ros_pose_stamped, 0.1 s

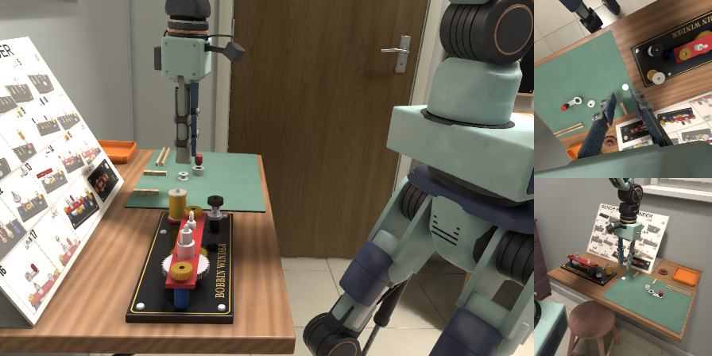R 452 -213 907, 0 1 -100, 53 85 1, 33. Base. Camera 689 492 1137, -46 -81 -35, -88 47 7
pose: {position: {x: 0.4515, y: -0.2129, z: 0.9069}, orientation: {x: 0.275, y: 0.962, z: 0.003, w: 0.001}}
gripper: {position: 0.0333}
base: {forward: 0.0000, left: 0.0000, turn_left: 0.000}

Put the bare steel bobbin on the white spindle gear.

pose: {position: {x: 0.4424, y: -0.2452, z: 0.9049}, orientation: {x: 0.198, y: 0.980, z: 0.003, w: 0.001}}
base: {forward: 0.0000, left: 0.0002, turn_left: 0.000}
